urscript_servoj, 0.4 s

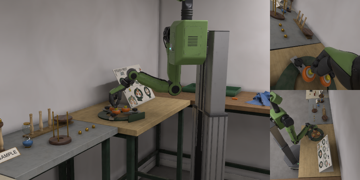R joints -9 7 124 -78 12, 422 -195 75, 1 0 -100, 99 -15 1, 0, tips 15 43 124, 23 50 125, 6 50 125, -10 42 58. Torso joints 852. Base. Camera 667 1727 537, -18 -97 -18, -98 19 1
servoj([-0.1539, 0.1260, 2.1564, -1.3579, 0.2103])
rq_move(255)
set_thumb([0.015, 0.043, 0.124])
set_index([0.023, 0.050, 0.125])
set_middle([0.006, 0.050, 0.125])
set_ring([-0.010, 0.042, 0.058])
set_torso([0.852])
set_base([0.000, 0.000, 0.0000])

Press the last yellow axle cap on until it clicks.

servoj([-0.1486, 0.1320, 2.1742, -1.3900, 0.2208])
set_thumb([0.015, 0.042, 0.122])
set_index([0.024, 0.055, 0.126])
set_middle([0.006, 0.056, 0.126])
